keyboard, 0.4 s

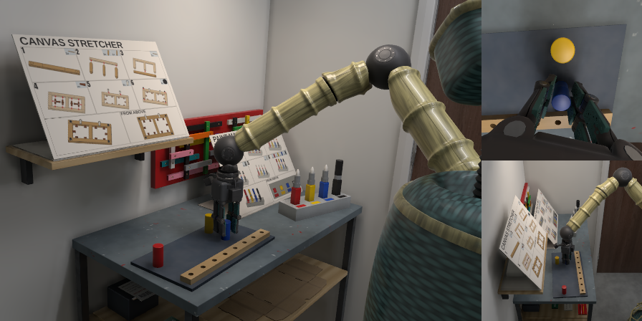R -16 520 1218, 1 100 0, 81 -1 58, 31. Base. Camera 1368, 1 25 97, 100 -5 0

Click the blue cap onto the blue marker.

> d1 r4 w1 x18
